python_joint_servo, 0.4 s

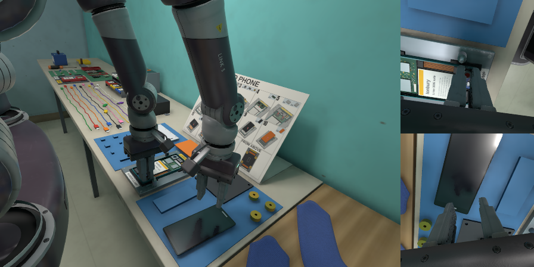R joints -2 21 31 102 0 26 -23, 415 -175 64, 0 0 -100, -42 91 0, 38. L joints -31 24 31 107 0 18 121, 344 16 34, 0 0 -100, -100 0 0, 11. Torso joints 677. Base. Camera 137 -439 421, 58 67 -46, 78 -62 8
right.servo_j([-0.039, 0.367, 0.542, 1.779, 0.002, 0.452, -0.396])
right.gripper.move(0.038)
left.servo_j([-0.547, 0.420, 0.543, 1.867, 0.003, 0.313, 2.111])
left.gripper.move(0.011)
torso.move(0.677)
base.move(0.000, 0.000, 0.000)

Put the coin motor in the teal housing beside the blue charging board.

left.servo_j([-0.545, 0.426, 0.546, 1.863, 0.006, 0.307, 2.107])
left.gripper.move(0.009)
